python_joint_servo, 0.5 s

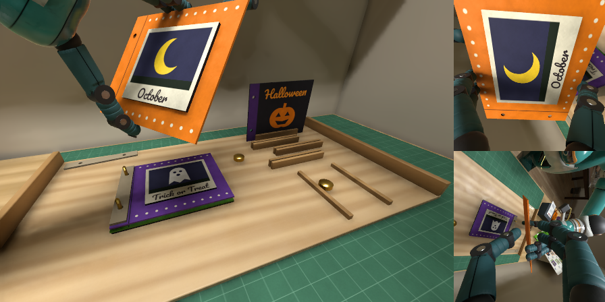R joints 97 58 -68 75 -39 94 97, 461 -113 305, -42 57 -70, -41 57 71, 26, tips 0 -22 145, 12 21 146, -12 21 147. L joints 70 49 -51 124 -127 61 -144, 469 -25 219, 47 -63 -62, -39 48 -78, 126, tips 0 84 140, 12 -85 140, -12 -85 140. Torso joints 471. Base. Head -19 30. Camera 193 -29 246, 82 -28 -50, -32 -95 0
right.servo_j([1.685, 1.020, -1.184, 1.314, -0.682, 1.638, 1.697])
right.gripper.move(0.026)
right.move_thumb(0.000, -0.022, 0.145)
right.move_index(0.012, 0.021, 0.146)
right.move_middle(-0.012, 0.021, 0.147)
left.servo_j([1.230, 0.860, -0.883, 2.168, -2.209, 1.056, -2.512])
left.gripper.move(0.126)
left.move_thumb(0.000, 0.084, 0.140)
left.move_index(0.012, -0.085, 0.140)
left.move_middle(-0.012, -0.085, 0.140)
torso.move(0.471)
base.move(0.000, 0.000, 0.000)
head.move(-0.324, 0.525)

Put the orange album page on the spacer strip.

right.servo_j([1.698, 0.946, -1.218, 0.980, -0.910, 1.801, 1.233])
right.move_index(0.012, 0.021, 0.147)
right.move_middle(-0.012, 0.020, 0.147)
left.servo_j([1.309, 0.708, -0.945, 1.971, -2.078, 1.271, -2.295])
left.move_thumb(0.000, 0.059, 0.149)
left.move_index(0.012, -0.066, 0.147)
left.move_middle(-0.012, -0.066, 0.147)
